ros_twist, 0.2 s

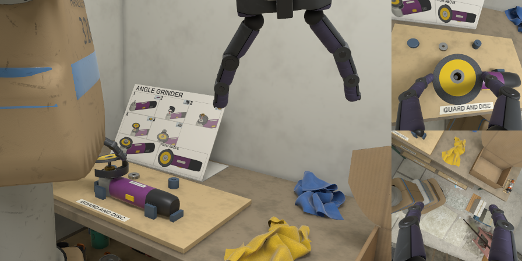R 307 -178 1234, 27 24 -93, 87 -48 12, 126, tips 0 -74 146, 0 74 147. L 202 562 916, 59 22 -77, 58 -79 21, 92, tips 0 56 146, 0 -53 147. Base. Camera 53 -583 1316, 33 91 -27, 94 -33 4

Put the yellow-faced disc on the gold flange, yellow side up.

right_twist: {linear: {x: 0.000, y: 0.000, z: 0.000}, angular: {x: 0.00, y: 0.00, z: 0.00}}
right_gripper: {position: 0.126}
right_thumb: {thumb_x: 0.000, thumb_y: 0.000, thumb_z: 0.000}
right_index: {index_x: 0.000, index_y: 0.000, index_z: 0.000}
left_twist: {linear: {x: -0.003, y: 0.001, z: -0.004}, angular: {x: 0.00, y: 0.00, z: 0.00}}
left_gripper: {position: 0.078}
left_thumb: {thumb_x: 0.000, thumb_y: 0.000, thumb_z: 0.000}
left_index: {index_x: 0.000, index_y: 0.000, index_z: 0.000}
cmd_vel: {linear: {x: 0.000, y: 0.000}, angular: {z: 0.00}}
